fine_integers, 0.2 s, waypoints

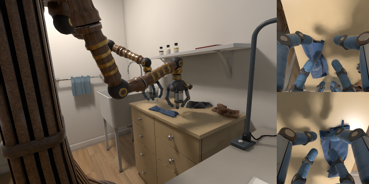R 675 -108 216, 7 7 -100, -70 71 0, 43, tips 0 -32 179, 32 0 179, 0 31 179, -31 0 179. L 648 124 239, 10 -14 -99, 71 71 -3, 72, tips 0 46 179, 46 0 179, 0 -46 179, -46 0 179. Base. Camera 0 -781 494, 48 86 -18, 86 -50 -7
67530,-10792,21615,-11591,28261,536,4339,0,-3181,17884,3187,0,17885,0,3118,17860,-3108,-13,17883,64774,12431,23923,11416,27669,-1415,7222,0,4596,17883,4558,-16,17902,-24,-4586,17908,-4560,-19,17897,0,0,0

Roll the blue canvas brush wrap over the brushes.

67457,-10519,21415,-11590,28260,532,5470,0,-3781,17884,3787,0,17885,0,3818,17860,-3808,-12,17883,64747,11984,23723,11309,27706,-1320,6279,0,4096,17883,4058,-16,17902,-23,-4086,17908,-4060,-19,17896,59,-11,-2
